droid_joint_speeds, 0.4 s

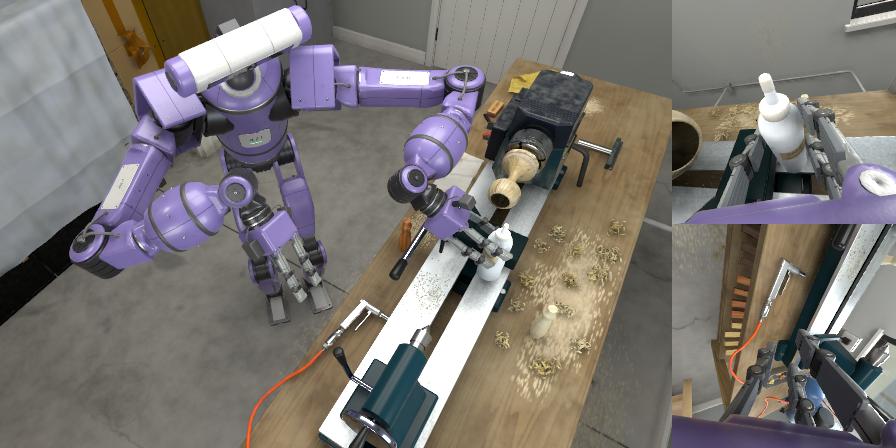R joints 92 55 -45 128 -123 90 -49, 571 11 208, 56 28 -78, 53 60 60, 24. L joints 70 90 -42 122 -148 98 99, 616 450 212, 55 67 -50, 77 -64 0, 50. Torso joints 422. Camera 1079 -7 1050, -60 13 -79, 28 96 -6

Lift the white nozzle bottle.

[0.14, -0.14, 0.06, -0.23, 0.23, 0.06, 0.05, 0.81, 0.17, 0.08, 0.10, 0.00, 0.19, 0.08, -0.16, 0.65, 0.000]
